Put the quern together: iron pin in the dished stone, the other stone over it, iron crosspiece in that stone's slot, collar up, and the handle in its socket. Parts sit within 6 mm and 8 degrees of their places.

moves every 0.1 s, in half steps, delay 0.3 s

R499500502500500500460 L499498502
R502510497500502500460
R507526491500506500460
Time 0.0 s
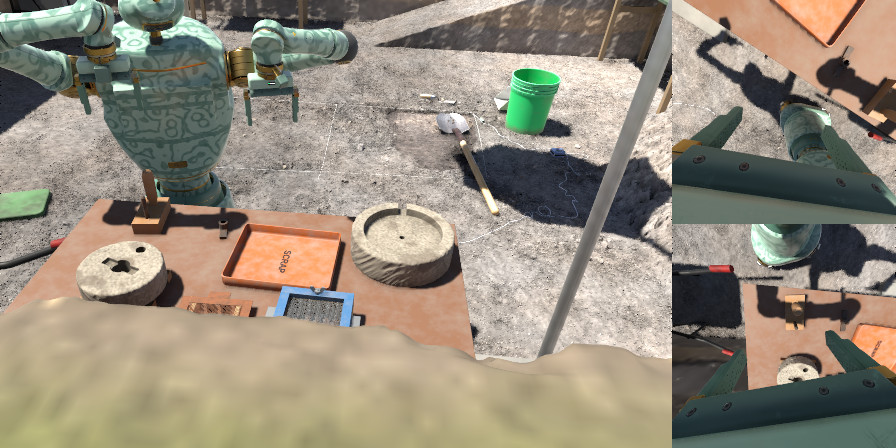C535 R373630553500600501597499522110e302589556 L467646576500600500403500477110e512611629

R514552483500510500500 L500500500
R518578474500514500500
R524596466498518499500
R529606464498520499460
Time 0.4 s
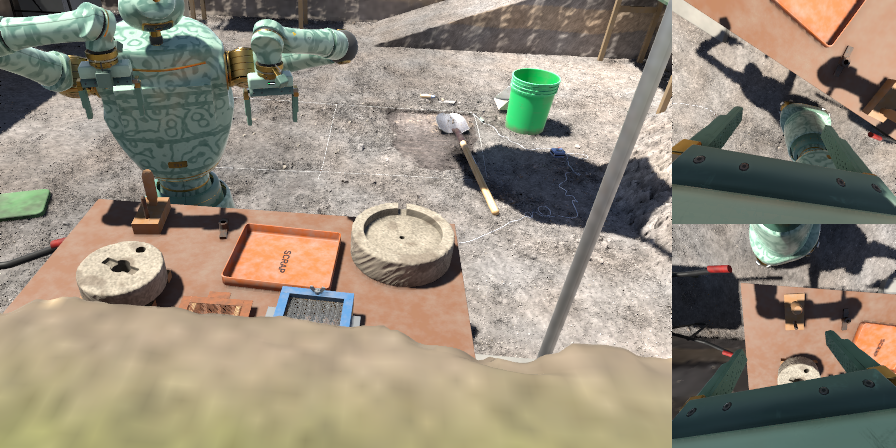C535 R374634551500600501598500519110e302590555 L467646576500600500403500477110e512611629

R529604464498520499470
R524598466500518500500
R521578473498514499500
R515552481498510499500
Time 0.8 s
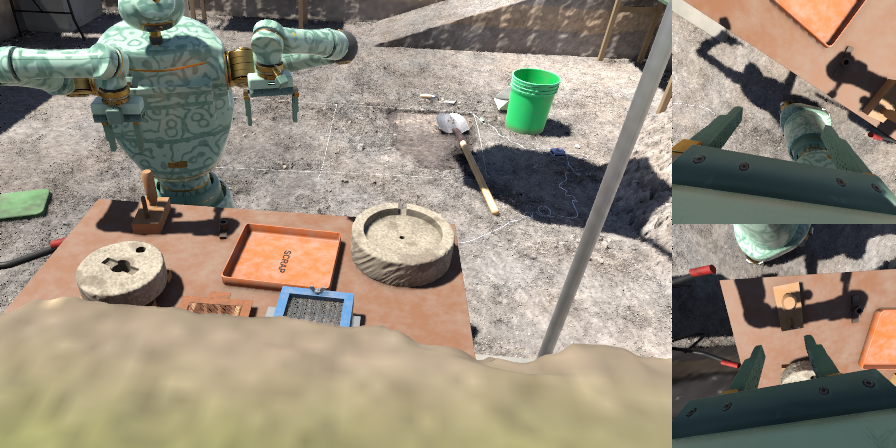C535 R379656544500600501600500506042e306601548 L467646576500600500403500477110e512611629

R507526491498506499500
R502510497
hold
hold
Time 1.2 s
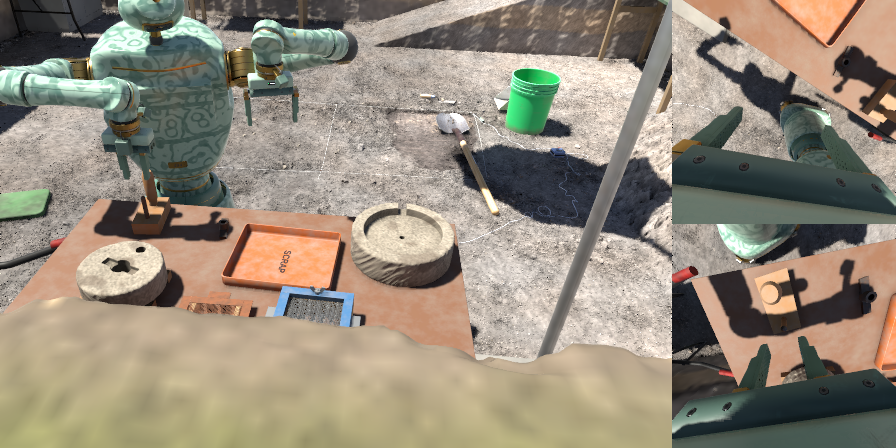C535 R383670539500600501600500497039e311610544 L467646576500600500403500477110e512611629

hold
R499498502
hold
R500508503
R501524506499500502500
R499544507
R499558507
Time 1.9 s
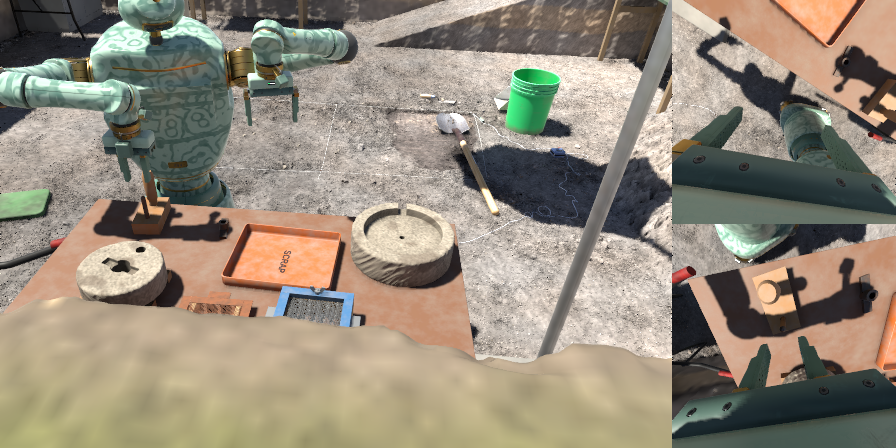C535 R383671539501600500600500496039e311611544 L467646576500600500403500477110e512611629

R499564504
R498564503
R499552502
R499538502
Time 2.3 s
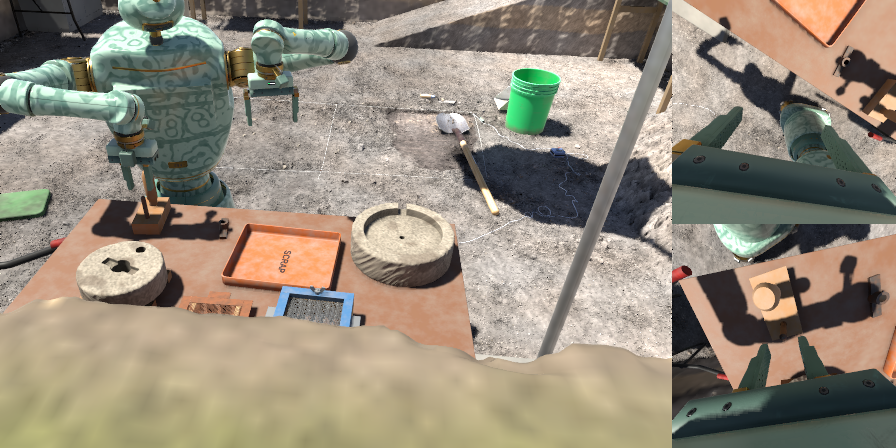C535 R384680540500600500600500496039e312616542 L467646576500600500403500477110e512611629

R500520500
hold
hold
hold
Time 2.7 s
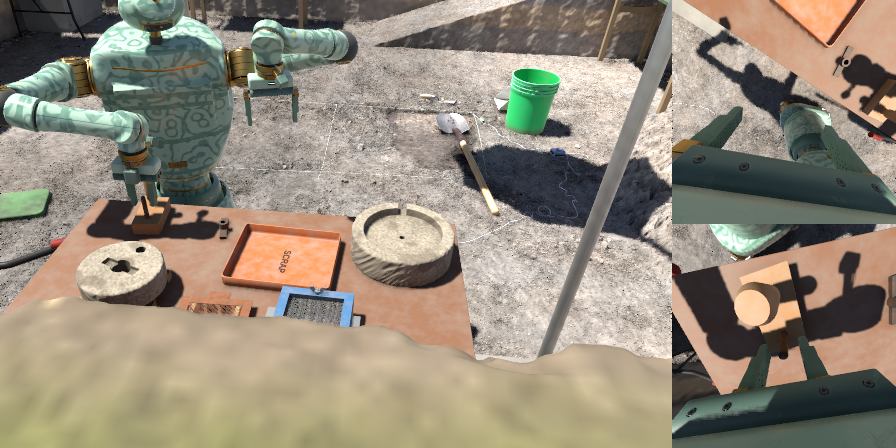C535 R383691540500600500600500496039e312622541 L467646576500600500403500477110e512611629

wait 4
R499498502500500500460
hold
hold
hold
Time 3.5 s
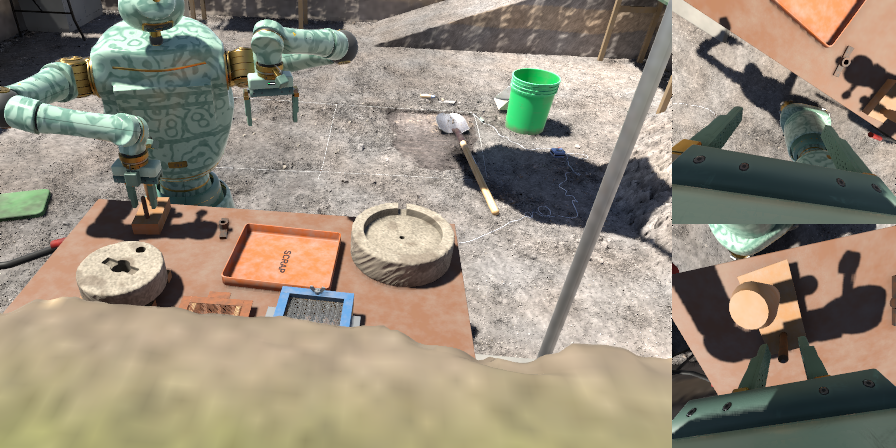C535 R383692540500600500600500496039e312623541 L467646576500600500403500477110e512611629

R500494500
R499478502
R500456503
R503436502
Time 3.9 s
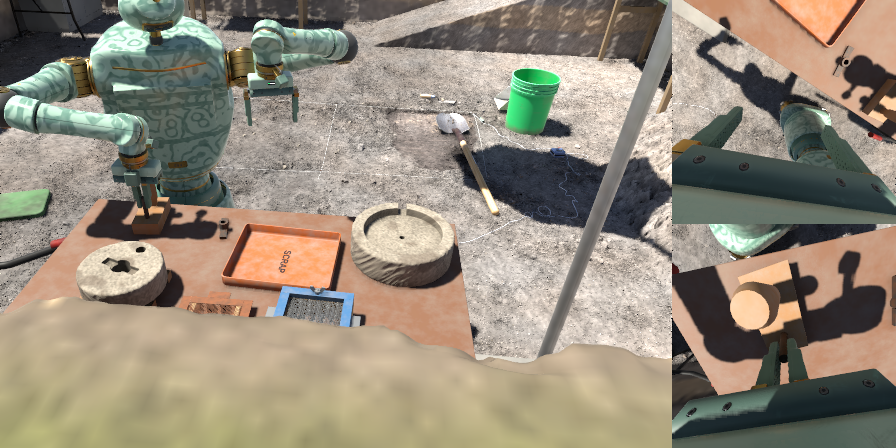C535 R383692540500600500600500496011e312623541 L467646576500600500403500477110e512611629

R510426500
R526428500
R548438497500502500500
R578460495
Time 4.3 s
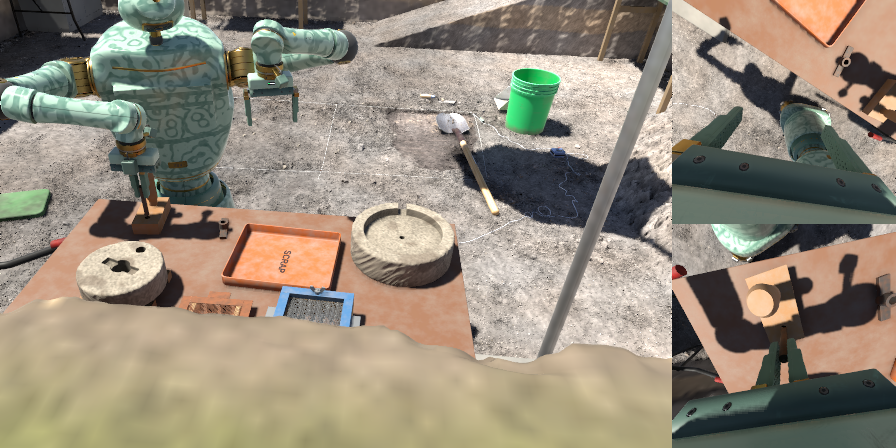C535 R384682540500600500600500496011e312618542 L467646576500600500403500477110e512611629

R602478494498504499500
R612486494
R605488494498502499500
R579492494498502499500
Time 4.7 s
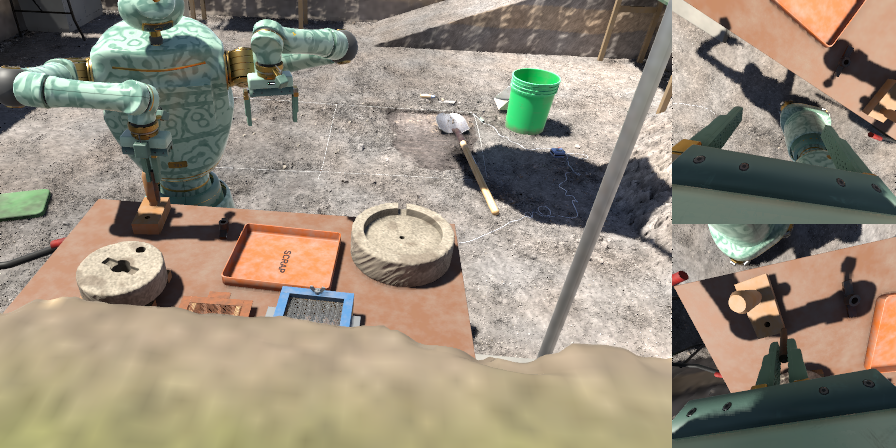C535 R396671539499600500600501495011e322611543 L467646576500600500403500477110e512611629

R551496497
R524498499
R506498499498500499500
hold
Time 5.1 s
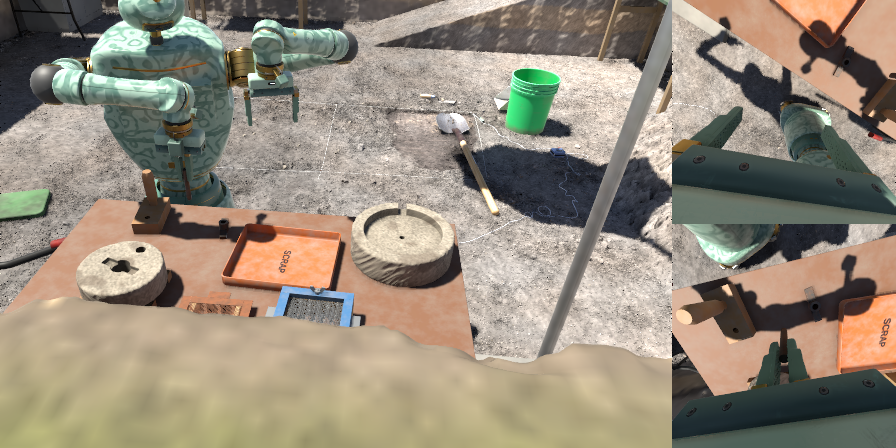C535 R416669538499600500600501493011e343610547 L467646576500600500403500477110e512611629

hold
hold
B501503500
B503507500
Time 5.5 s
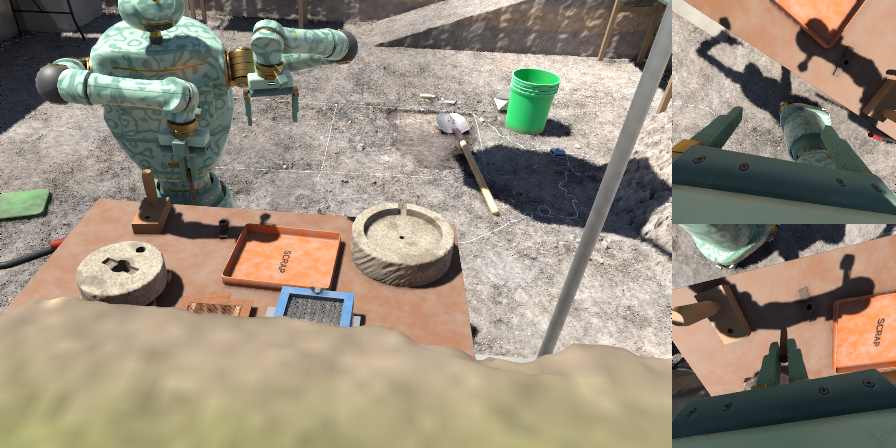C535 R417669537500600499600500493011e346610547 L467646576500600500403500477110e512611629

B505511500
B507515501
B509520501
B511524501
B513528501
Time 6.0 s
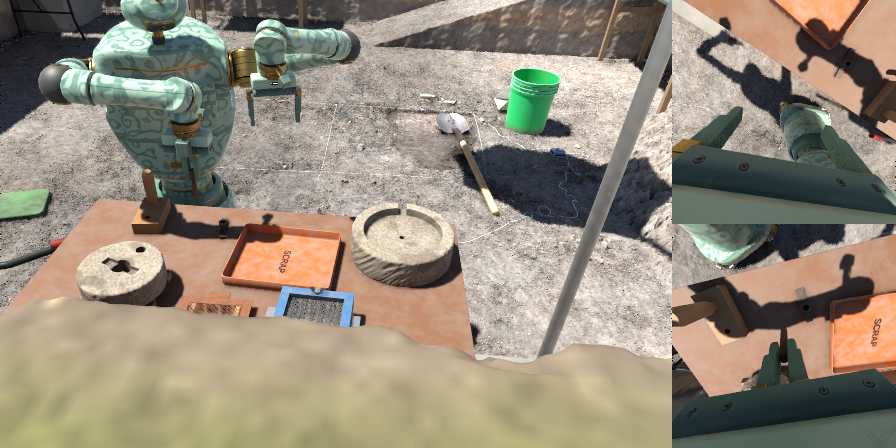C535 R420669537500600499600500493011e349610547 L469646575500600500403500477110e515611629

B514532501
B516535501
B517538501
B519541501
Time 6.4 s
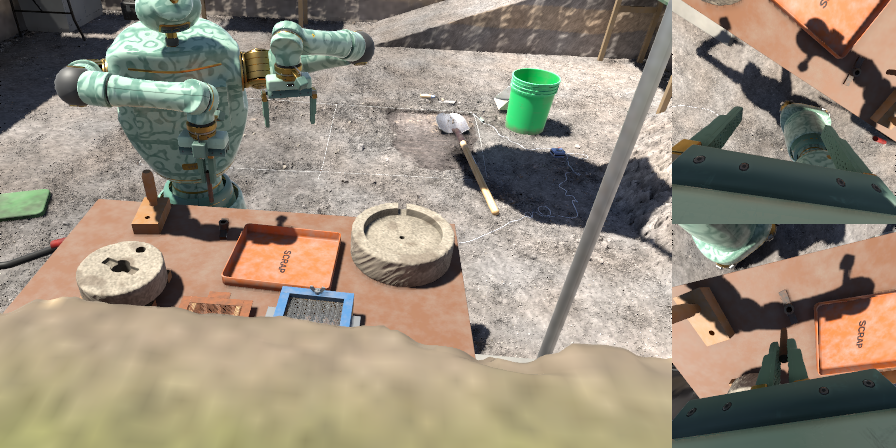C535 R431669535500600499600500494011e360610545 L480646574500600500403500476110e526611627

B520543501
B520545501
B521547501
R500498503 B522549502
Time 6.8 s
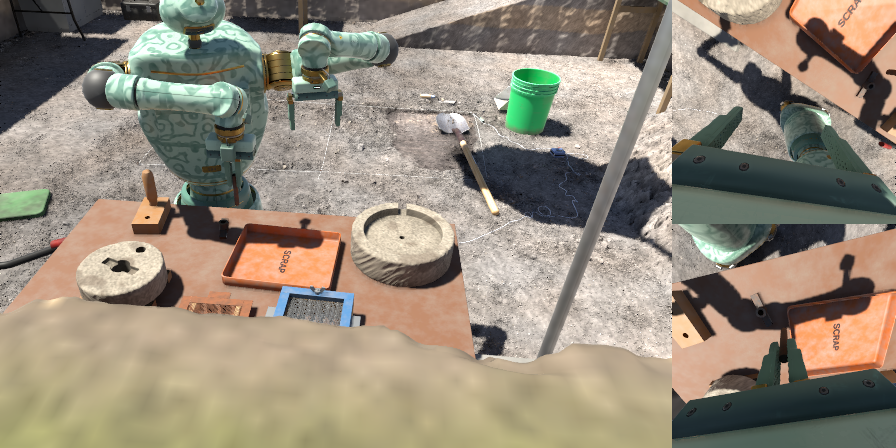C535 R449669531500600499600500494011e377610541 L498646570500600500403500476110e543611624

B522550502
B523550501
B523550501
B523550502
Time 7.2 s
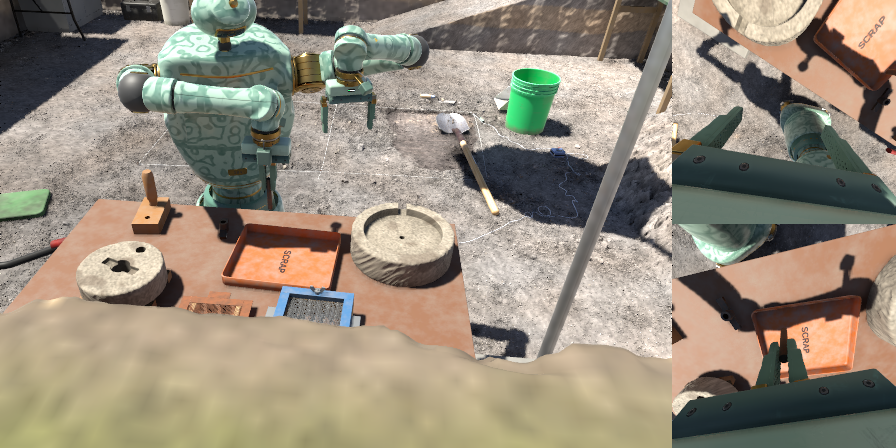C535 R471669528500600499600500494011e399610537 L520646567500600500403500476110e565611620

B522550502
B522549501
B521547501
B520545501
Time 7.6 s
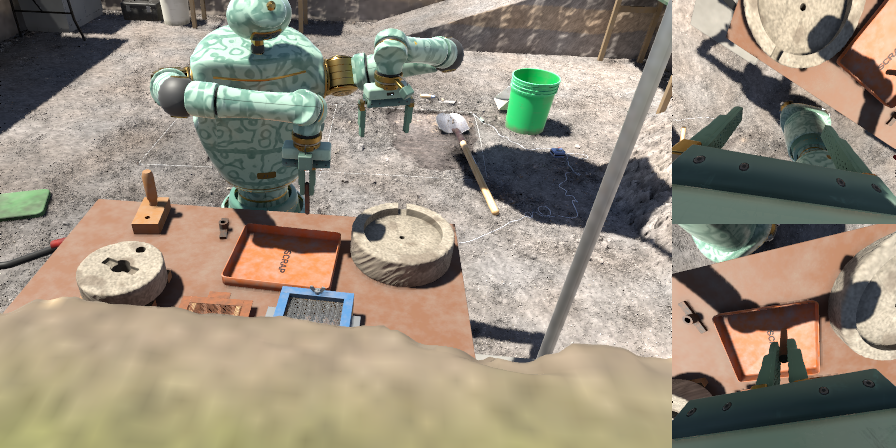C535 R495669523500600499600500495011e423610532 L543646562500600500403500475110e588611616

B519543502
B518540502
B517537501
B516534501
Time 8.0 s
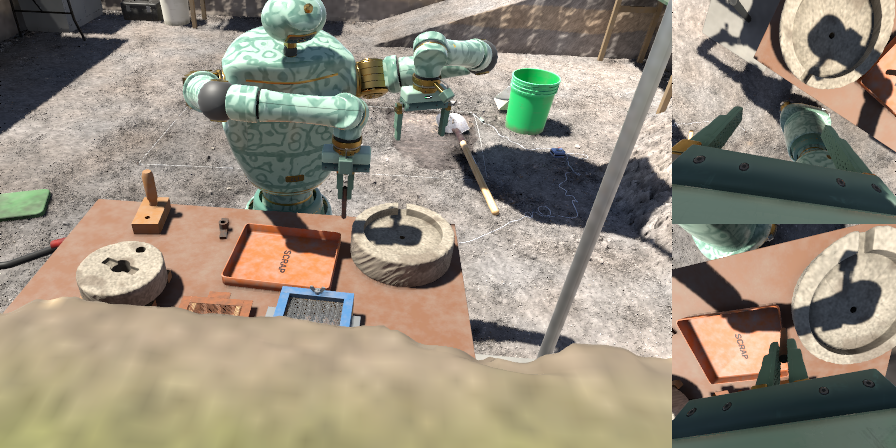C535 R517669520500600499600500495011e445610528 L566646559500600500403500475110e610611613

B514531501
B512527501
B510523500
B508519500
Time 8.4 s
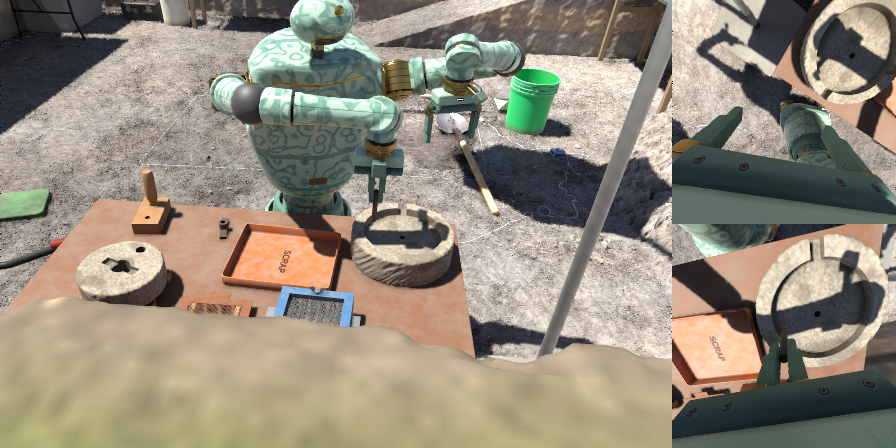C535 R535669517500600499600500495011e464610525 L584646556500600500403500474110e628611610

B506514500
B505510501
B503506501
hold
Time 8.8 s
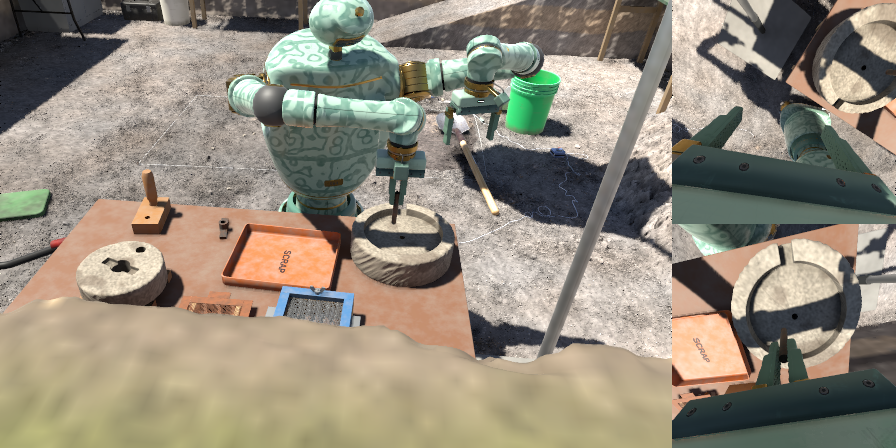C535 R547669515500600499600500496011e475610523 L595646554500600500403500474110e639611609

hold
hold
hold
hold
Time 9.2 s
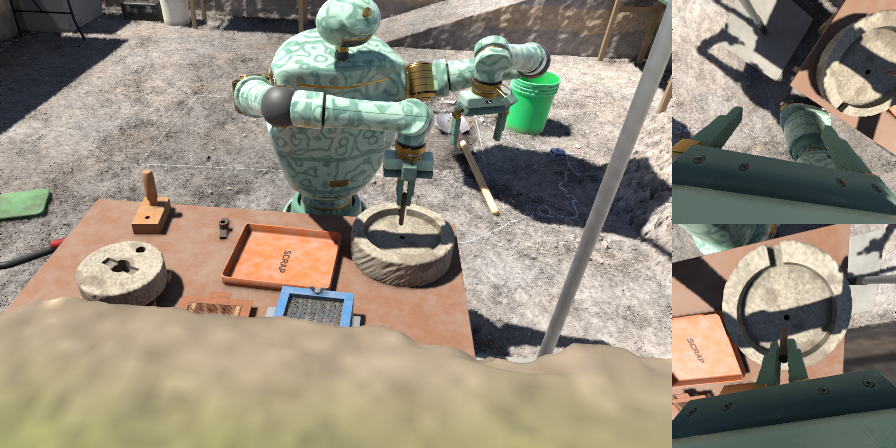C535 R550669514500600499600500496011e478610523 L598646554500600500403500474110e642611609

R503514505
R507532511
R508546512
R510548510498500499500
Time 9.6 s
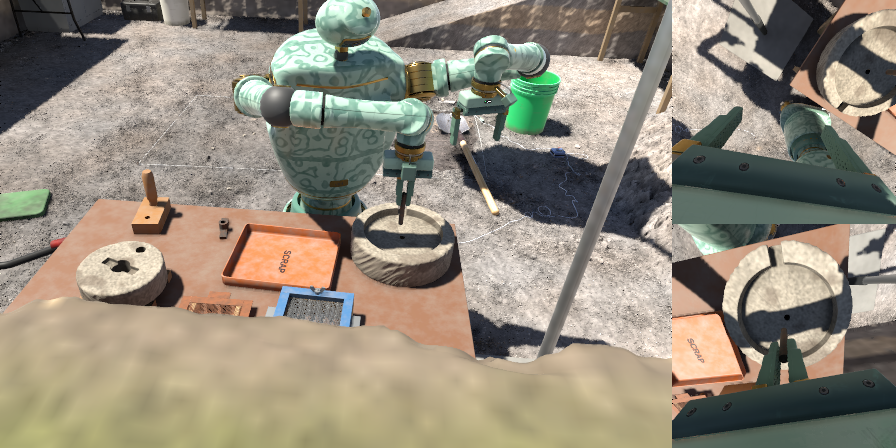C535 R550669514500600499600500496011e478610523 L598646554500600500403500474110e642611609

R507540508
R502530504
R499524502
R499522502
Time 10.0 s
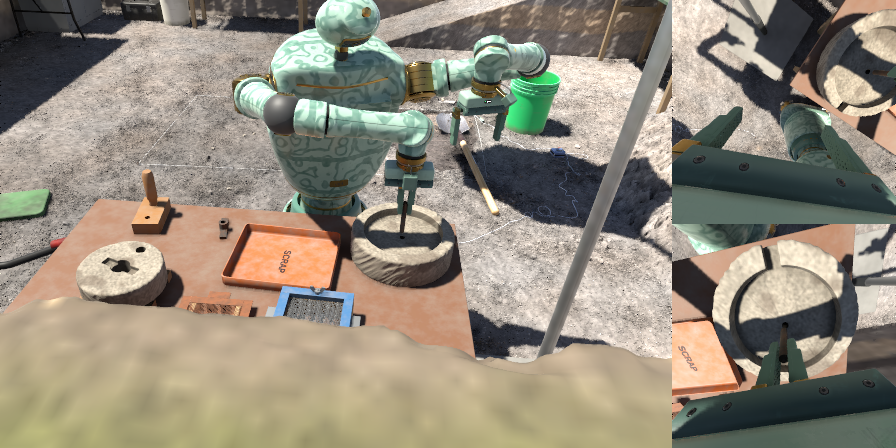C535 R552678516500600499600500496011e480615522 L598646554500600500403500474110e642611609

R499522502
R500520500
R500510500
R499502502
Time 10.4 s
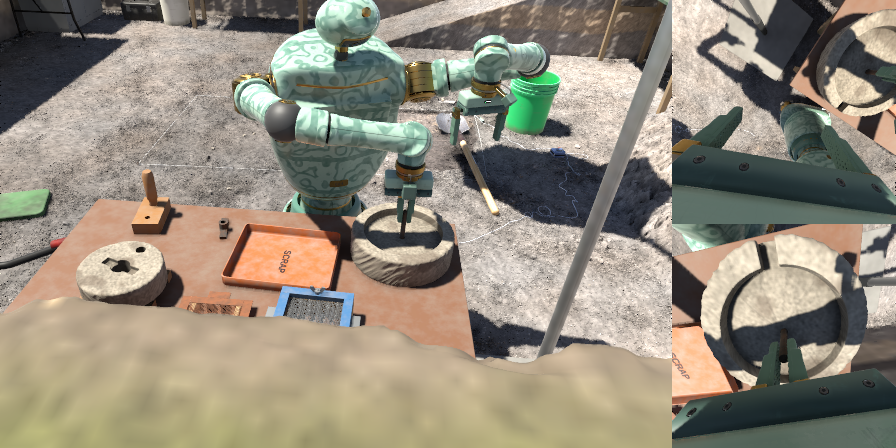C535 R552684517500600499600500496011e480619521 L598646554500600500403500474110e642611609

hold
hold
R499500502500500500529 L499498502500500500460
L499498502500500500460
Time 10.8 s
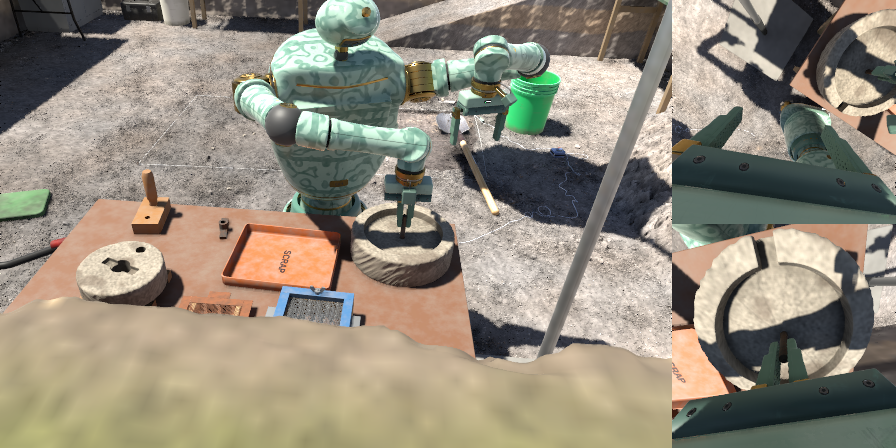C535 R552687517500600499600500496011e480621521 L598646554500600500403500474110e642611609

L499498502500500500460
L500500500500500500470
hold
hold
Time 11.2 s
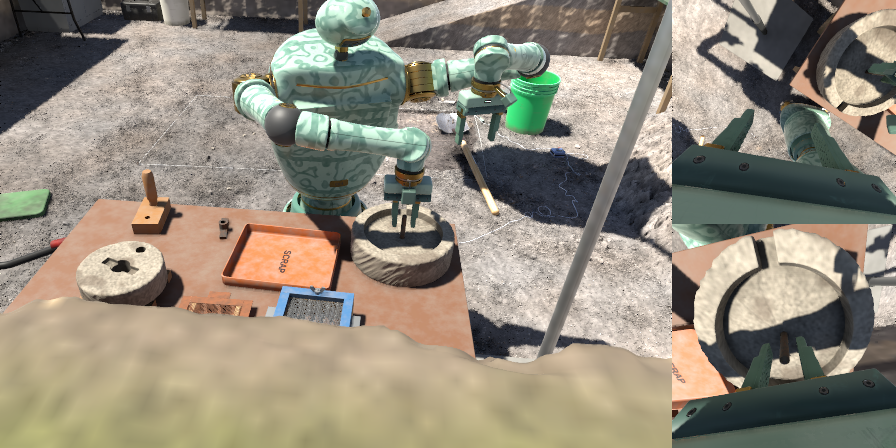C535 R552687517501600499600499496040e480621521 L598646554500600500403500474070e642611609

R500488500 L495500493499504502500
R502466501 L488506480499512504500
R498452496501504498500 L475514460498524509500
R493452487501512496500 L464520439494538513500
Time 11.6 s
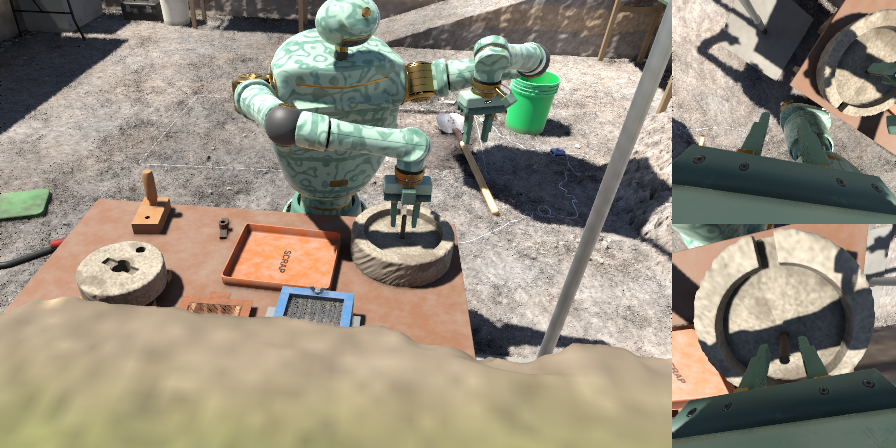C535 R552687517500600499600499496040e480621521 L598646554500600500403500474040e642611608

R484462472502526488500 L456526424493548515500
R475478457503542480500 L452528416494554518500
R470490448507552475500 L449528413492554519500
R471492444507556475500 L449530413492554519500
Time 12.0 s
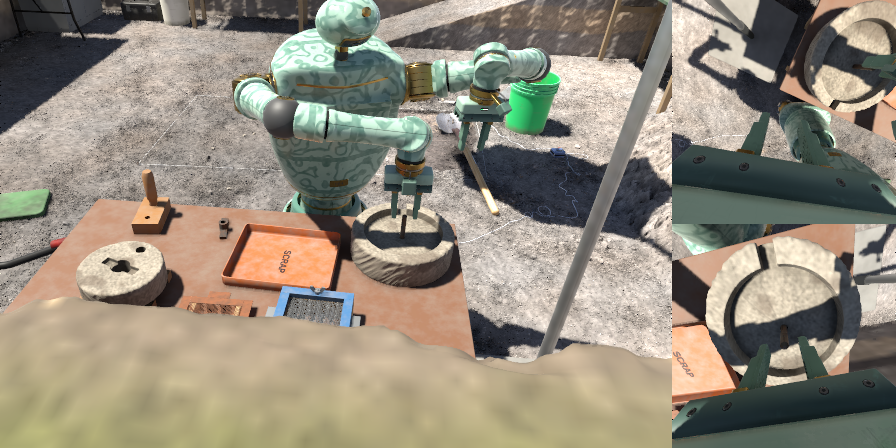C535 R552679516502600499600498492040e479616521 L593649546494600500401494491040e641613601

R472492445507558475500 L451530413491554518500
R473492448510556475500 L451528413488554518500
R471492446514554473500e435542489 L451528413484554520500
R473490448517554472500 L450528412481552521500
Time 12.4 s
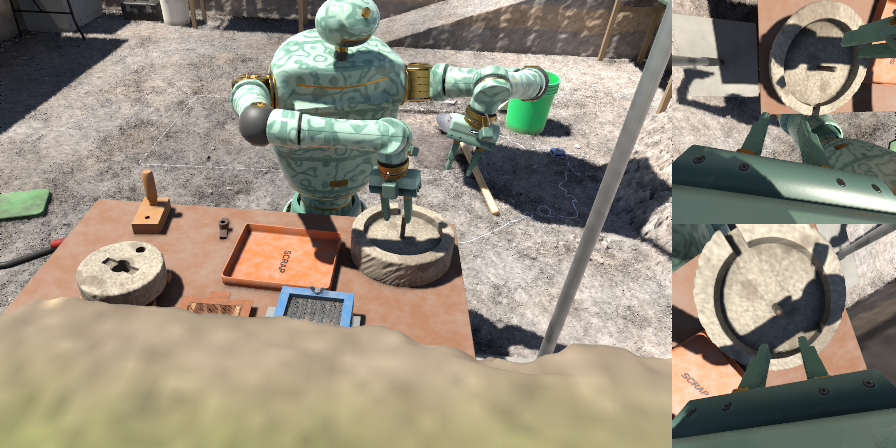C535 R547676506516599500591485462040e465619517 L584655530482598501405482525040e636620584

R474492449520554472500 L450528412478550521500
R474494449521552473500 L451526413477550520500
R482506452517544478500 L452526416477550520500
R497524459512530484500 L452530416478550518500
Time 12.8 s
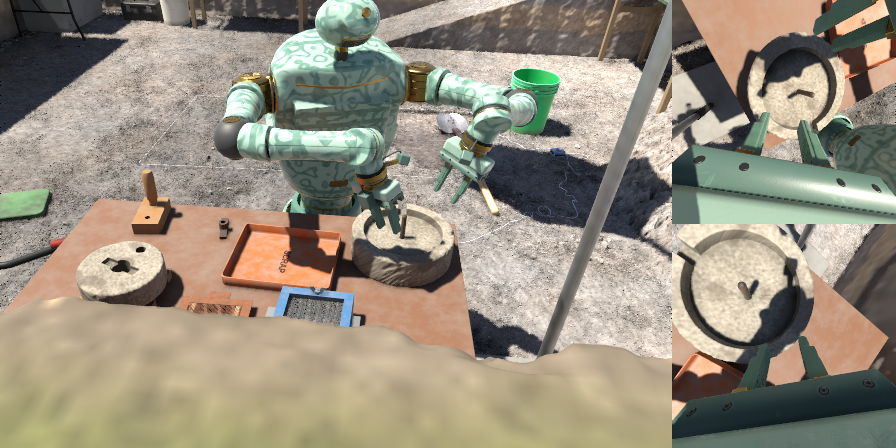C535 R540674493536593497560475424040e451627515 L572663509466594503429473565040e625630569

R511536473505516491500 L452538432482542516500
R518538486 L454550456487524510500
R517528498 L461550479492510504500
R509512502 L471542492
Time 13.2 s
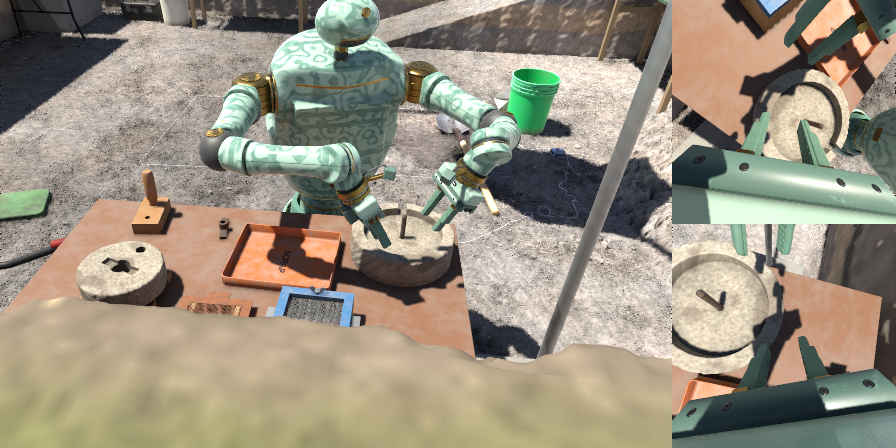C535 R536676483549587495528479406040e444635515 L562669492454588505463476589040e609638556

L483526499
R499498502500500500500
L499500502
L500498500500500500500
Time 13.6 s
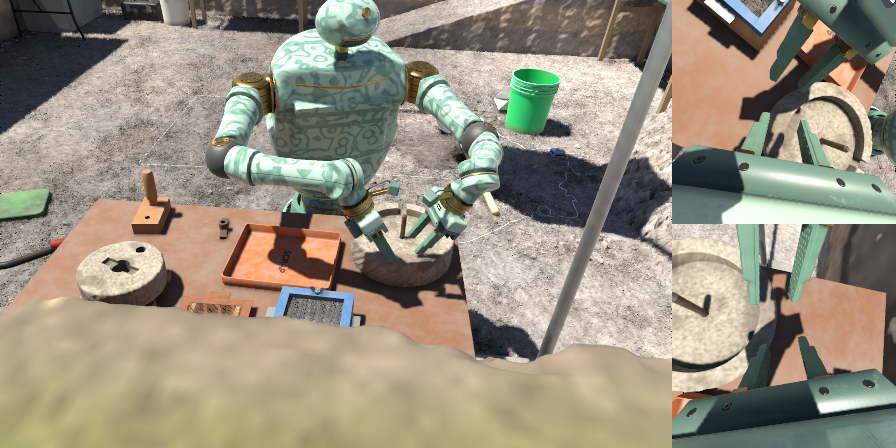C535 R539682481550586494526479406040e446639515 L553679486450586506475479594040e600644552

hold
hold
R502498501 B501499497
B502495489
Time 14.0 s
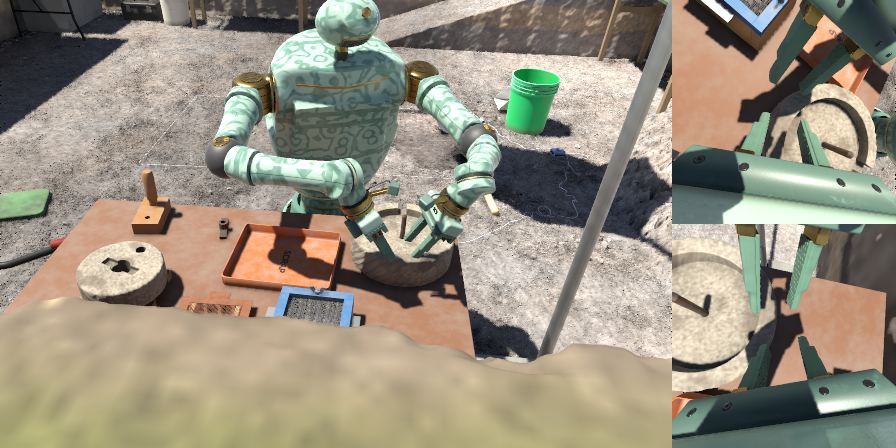C535 R539682481550586494525479406040e446639515 L552681486450586505475479594040e599645552

B504489477
B507483464
B509478452
R497500500 B510473443
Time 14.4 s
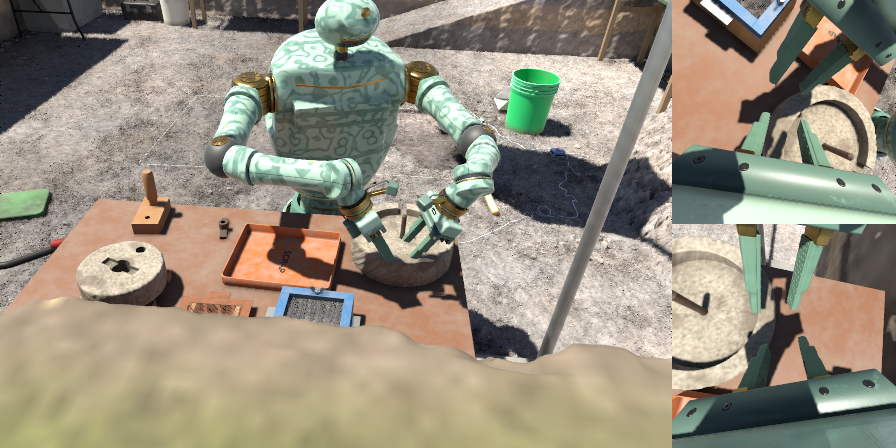C535 R537682480550587494524479405040e444639515 L550681485450586506476479595040e597645550

B511469435
B512466429
B512464424
B513463422
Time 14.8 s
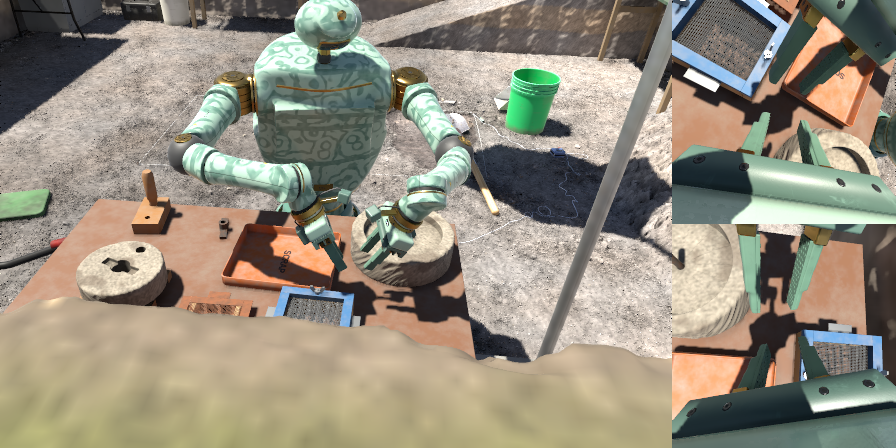C535 R507682471548587487511479403040e420639518 L521681474451586513489479597040e577645533

B513463422
B513465425
B512467429
B511470435
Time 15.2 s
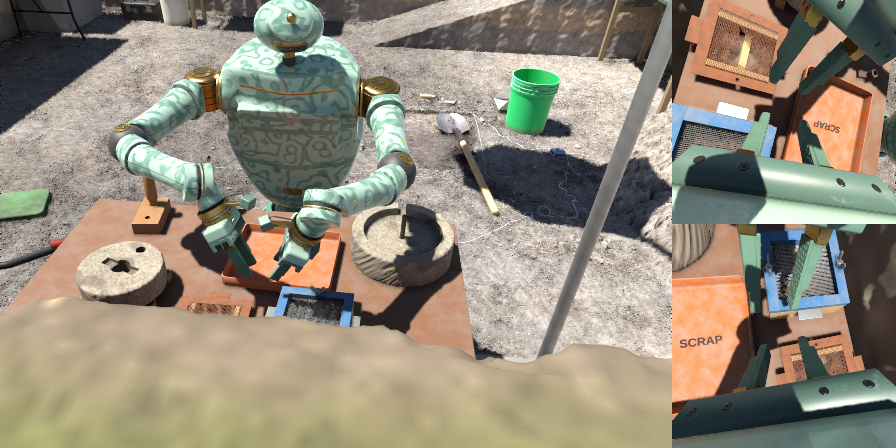C535 R456682466545586477490479403040e382639531 L470681466455586523510479597040e538645511

B510473443
B508478453
B506483464
B504489477
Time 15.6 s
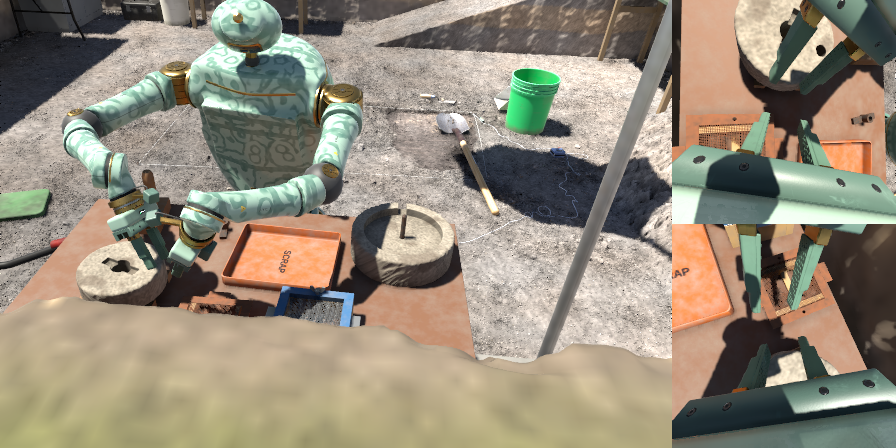C535 R408682472539586468469479407040e349639551 L422681468461586532531479593040e497645498

B502495489
hold
hold
hold
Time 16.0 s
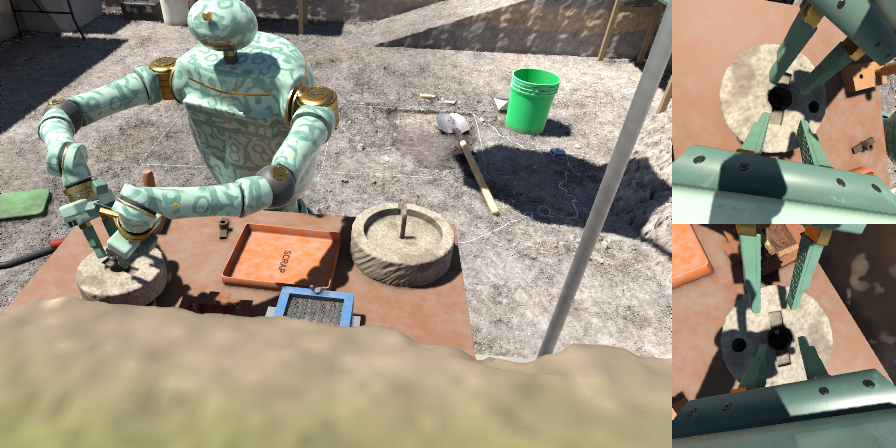C535 R383682479535586464459479411040e333639564 L396681474465587536541479589040e475645495

hold
hold
hold
R498506503500500500460 L498510503500500500460
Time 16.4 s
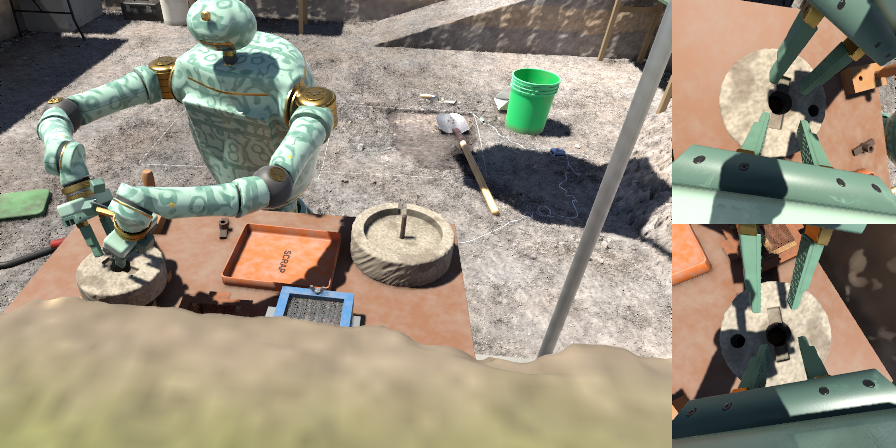C535 R382682480535586464459479411040e333639565 L396681474465586536541479589040e474645495

R495514503 L496522505
R493518505500502500500 L493526505500502500500
R495516503 L495522503
R498516503 L498520503
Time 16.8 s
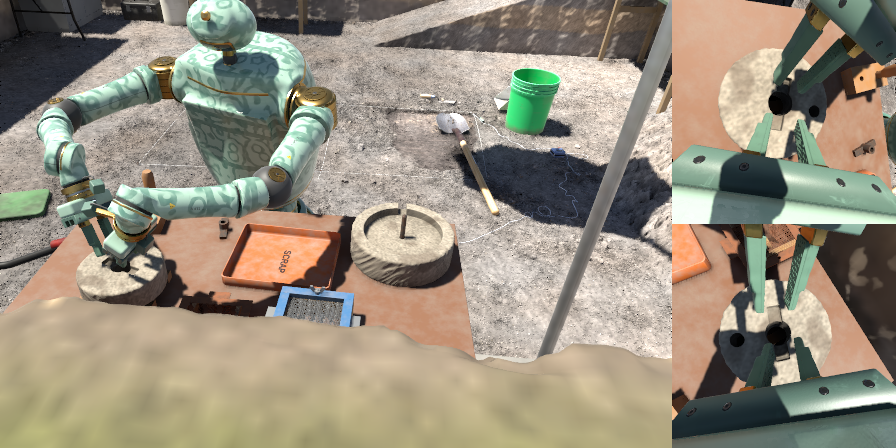C535 R382683480535586464459479411013e333639565 L395682475465586537541479589017e474645495

R499518502 L500518503
R499516502 L502516501
R500512503 L500512500
R503506505501500498500 L498506496497500500500
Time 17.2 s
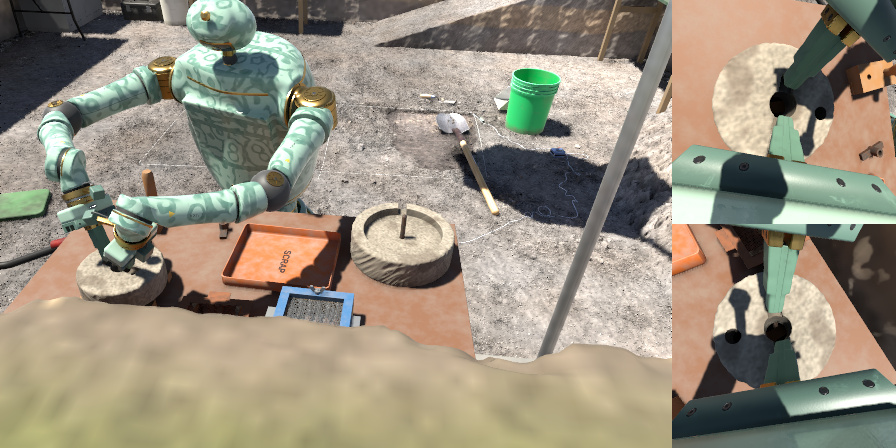C535 R381687480534586463458479412000e332641566 L394688475466586537542479588000e473648496

R505502509505500497500 L495502493495500503500
R502502507512500494500 L498502496487500507500
R502504501520500491500 L500504500480500509500
R501508498524500489500 L503508502477500510500
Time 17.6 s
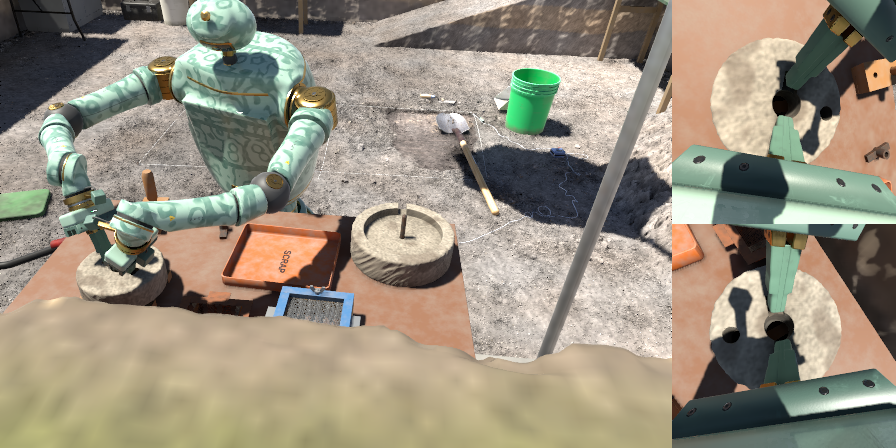C535 R381690481535587464458480411000e332643566 L394690475465587536542480588000e472650496

R500510497521500489500 L502512504479500511500
R500506497512500494500 L502508504487500507500
R500502500
L500504503
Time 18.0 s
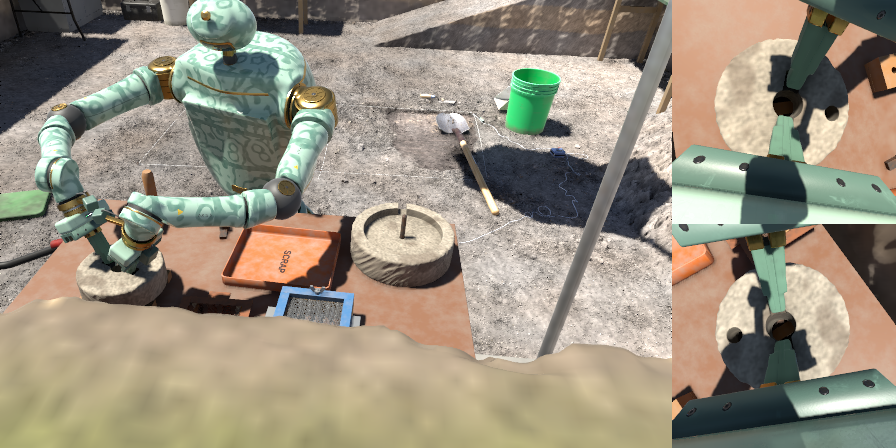C535 R381691481541588477457496410000e336642563 L394691475460588524543496590000e479653495

hold
hold
R500498500500500500530 L502500501500500500530
R500496497 L500496500
hold
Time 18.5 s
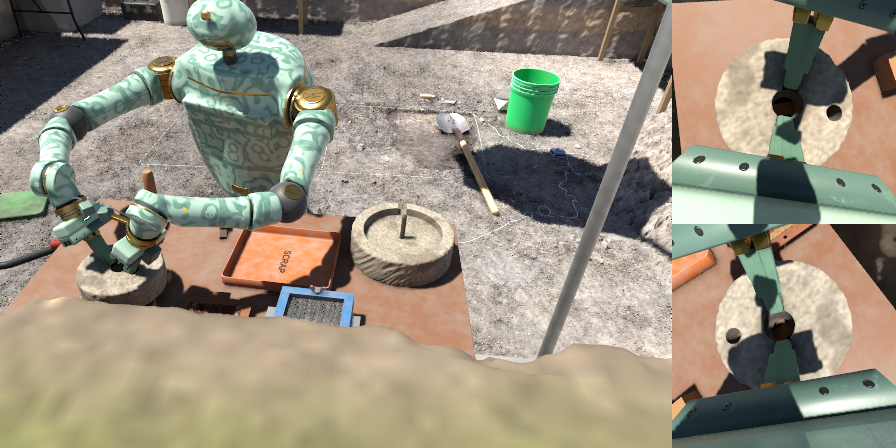C535 R381692481543588480457500410000e338642561 L394692475457588520543501590000e482655495

R500494497 L500494500
R498488499 L502490501
R498482499 L502482501
R498474499 L502474501
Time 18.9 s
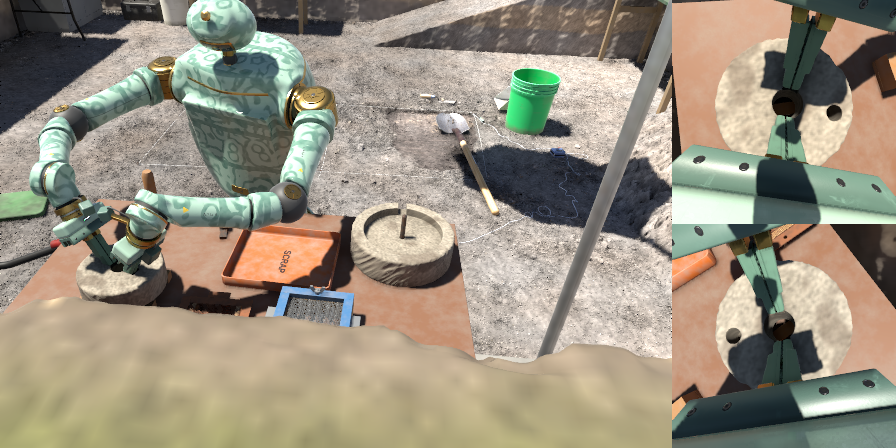C535 R381692481543588480457500410001e338642561 L394692475457588520543501590001e482655495

R500466500 L502468501
R500466503 L503466505
hold
hold
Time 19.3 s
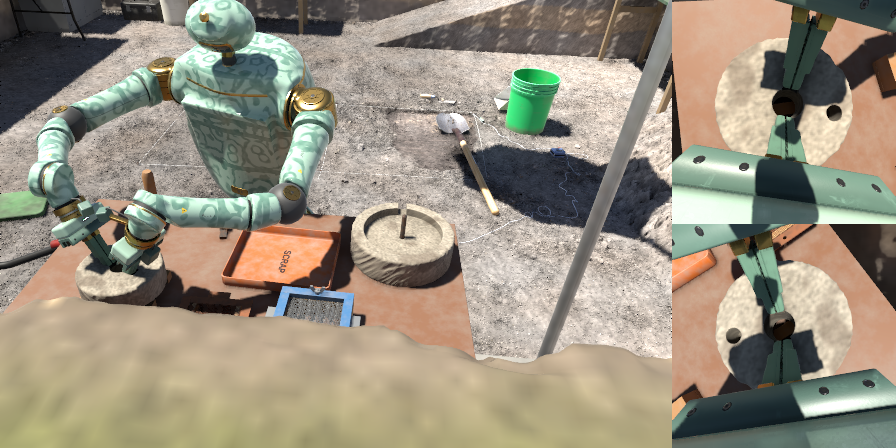C535 R381691480543588480457501410001e338642561 L394691474458588520543500590001e482655495

L502486504
hold
hold
R502470504 L502472507
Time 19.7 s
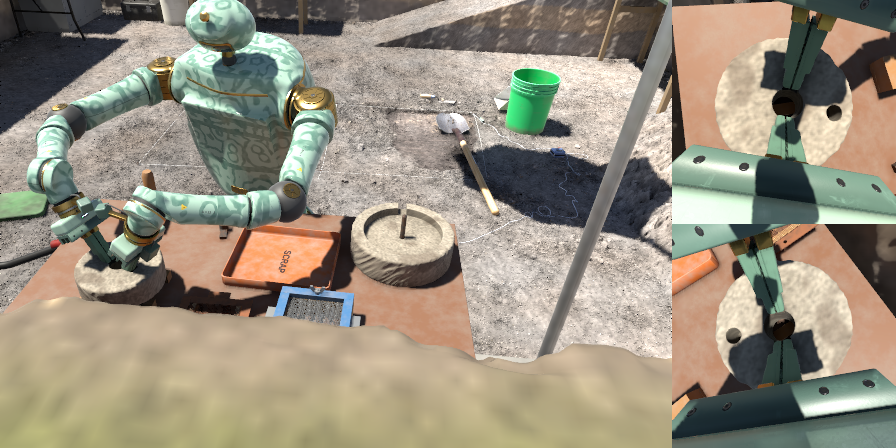C535 R381689480543588480457501410001e338640561 L394689474458588520543500590001e482654495

R502458504 L502458507
R501438508 L503438510
R500424513 L502424514
R499412514 L500412516
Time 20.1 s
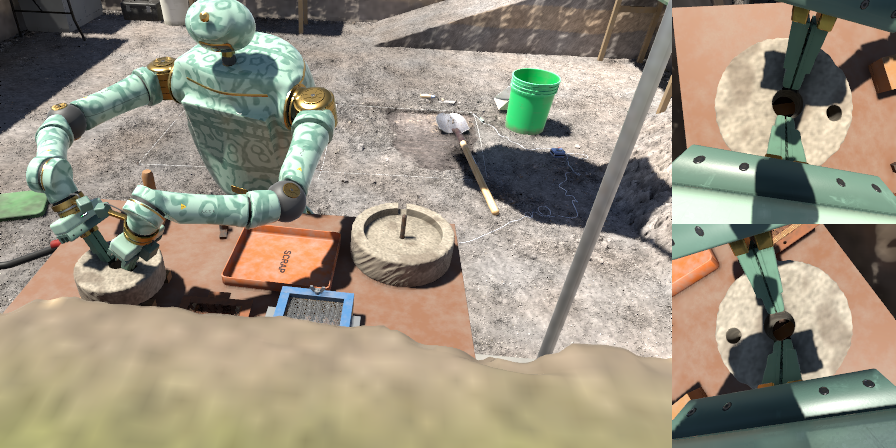C535 R381688480543588480457501410001e338640561 L394688474458588520543500590001e482653494

R498408516 L501410518499502502500
R498414516 L501414518
R499424514 L502424517
R498440512 L502442514498504503500
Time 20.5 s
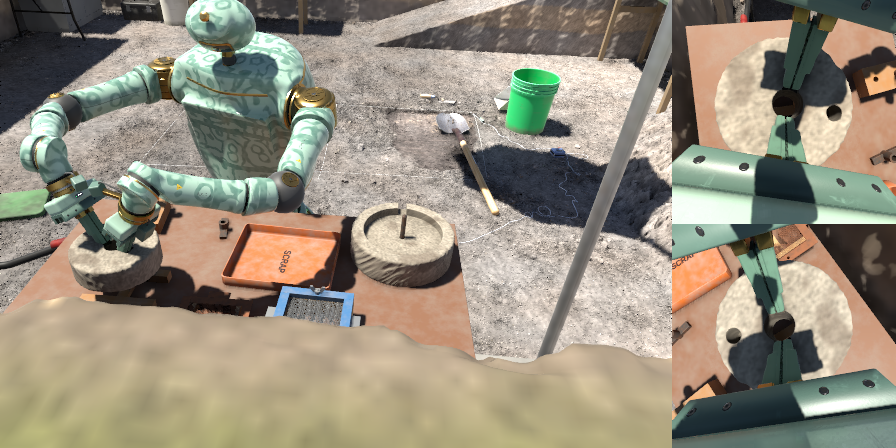C535 R381675481543588480457500410001e336634562 L393675476458588520543499590001e481646493

R500456510500502500500 L501456511
R499470507
L502480507
hold
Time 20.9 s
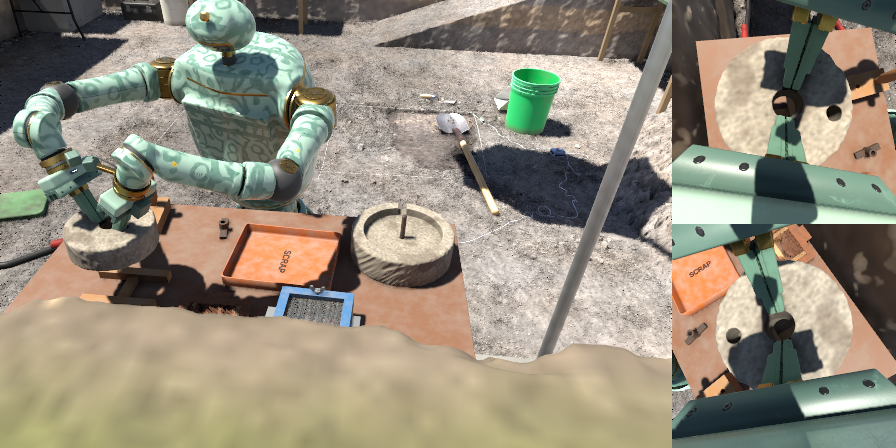C535 R380663483542588480457500410001e336627563 L393663477458589520543499590001e480639492

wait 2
B499501500
B497504502
B493509505
B488514508
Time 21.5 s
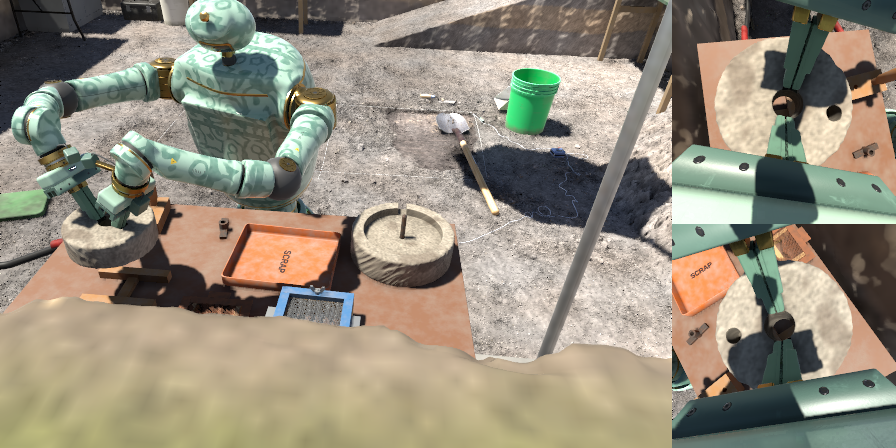C535 R380662483542588480457500410001e335626563 L393662477458588521543499590001e479638492

B483520510
B479526510
B475533510
B471539512
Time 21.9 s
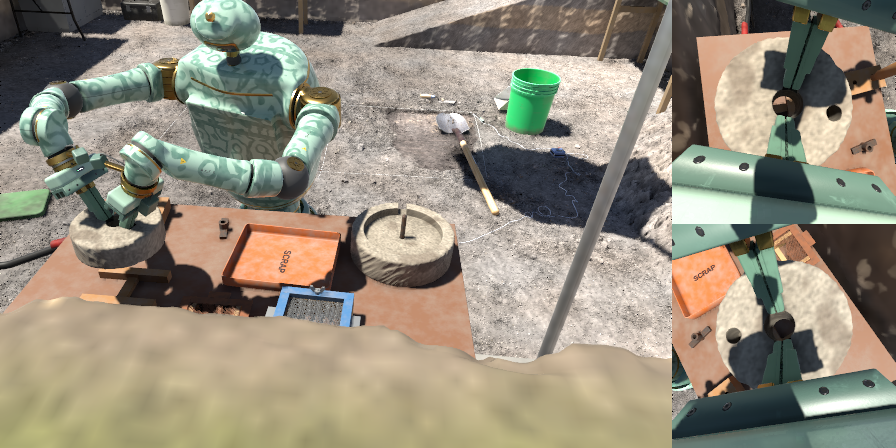C535 R386663483543588481458500409001e340625562 L399662477458588520542499591001e486638494

B468542515
B465544517
B463545521
B460543526
